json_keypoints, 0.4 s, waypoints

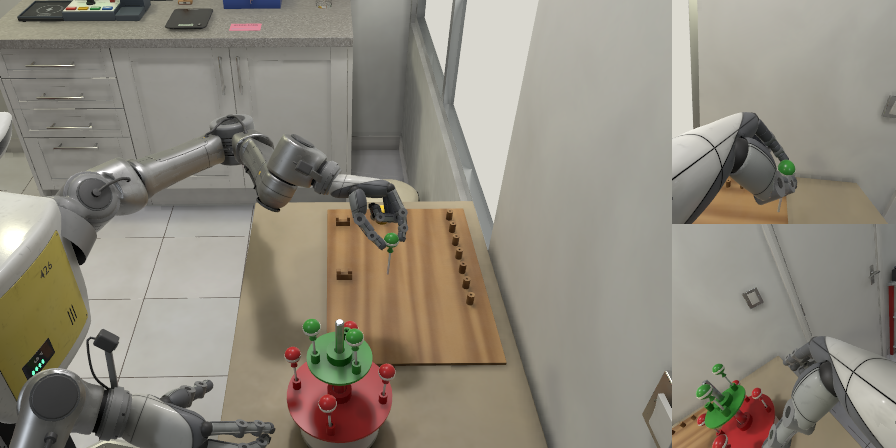R 510 -121 258, 43 73 -53, 85 -52 -2, 104, tips 9 -10 133, 25 112 135, 7 113 135, -11 113 131. L 678 258 282, 50 -58 -65, -85 -47 -24, 11, tips 15 -32 134, 16 -68 135, 7 -49 67, -11 -46 60. Base. Camera 752 -586 986, -16 76 -62, 98 20 0
{"right": {"points": [457.5, -208.1, 321.6, 456.8, -88.5, 259.0, 562.3, -153.1, 256.8], "thumb": [8.8, -10.0, 133.1], "index": [24.9, 112.2, 134.9], "middle": [6.5, 112.7, 135.3], "ring": [-11.4, 113.1, 131.3]}, "left": {"points": [618.3, 327.3, 359.7, 664.7, 250.5, 278.6, 690.8, 264.7, 285.8], "thumb": [15.5, -31.6, 133.8], "index": [16.4, -68.2, 135.1], "middle": [7.3, -48.5, 67.5], "ring": [-10.9, -46.3, 60.0]}, "base": [0.0, 0.0, 0.000]}

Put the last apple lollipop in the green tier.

{"right": {"points": [457.5, -208.8, 321.3, 456.9, -89.1, 258.7, 562.4, -153.6, 256.6]}, "left": {"points": [593.9, 186.4, 405.5, 621.8, 100.8, 325.5, 640.8, 105.1, 330.1], "thumb": [15.4, -46.6, 129.0], "index": [18.6, -53.8, 130.5], "middle": [7.3, -48.5, 67.4], "ring": [-10.9, -46.3, 59.9]}, "base": [0.0, 0.1, 0.000]}
